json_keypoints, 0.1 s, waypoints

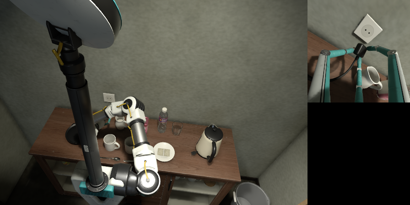R 637 157 121, 93 -11 -34, -6 -98 17, 38, tips 0 -24 197, 31 19 200, -13 10 198. Base. Camera -344 -215 1289, 70 3 -72, 11 -99 6
{"arm": {"points": [525.3, 170.2, 161.8, 639.0, 185.2, 116.0, 635.5, 127.8, 125.8], "thumb": [0.0, -24.2, 197.1], "index": [31.3, 18.8, 199.8], "middle": [-12.9, 9.5, 198.4]}, "base": [0.0, 0.0, 0.000]}

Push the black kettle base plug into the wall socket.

{"arm": {"points": [527.6, 188.4, 157.6, 628.4, 178.3, 89.6, 624.8, 136.9, 104.8], "thumb": [0.0, -0.9, 190.6], "index": [-14.5, -5.6, 179.9], "middle": [28.1, -5.8, 178.4]}, "base": [0.0, -0.4, 0.000]}
